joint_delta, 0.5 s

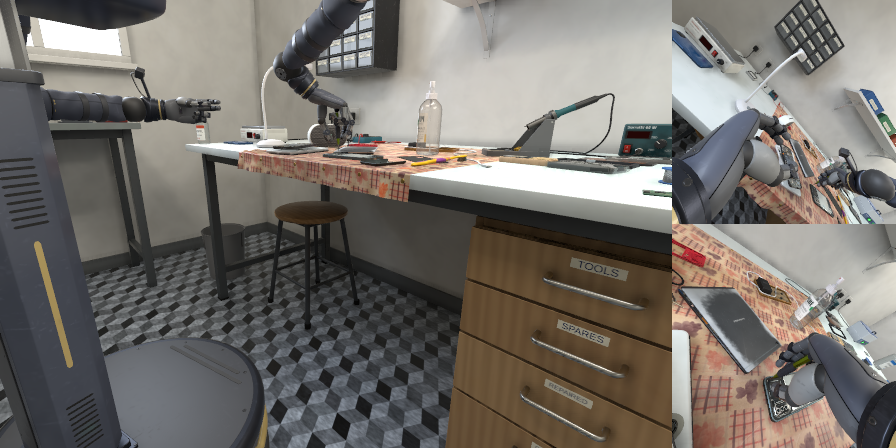R joints 75 22 -108 89 36 -92 126, 579 -155 816, 12 -11 -99, 68 -71 16, 23, tips 15 27 124, 24 66 126, 6 66 126, -10 40 66, -21 39 60. L joints -17 27 7 103 120 -36 -3, 470 230 905, 29 -96 0, -96 -29 0, 35, tips 15 -22 124, 24 -72 125, 6 -72 125, -10 -40 66, -22 -39 59. Torso joints 704. Base. Camera -283 -670 856, 82 49 -29, 52 -86 0

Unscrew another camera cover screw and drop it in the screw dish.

R494499497489501509496486t500507500i500490499m500492500r500500500l500500499 L502501498499499502502499t500500500i500500500m500500500r500500500l500500499 B500500500
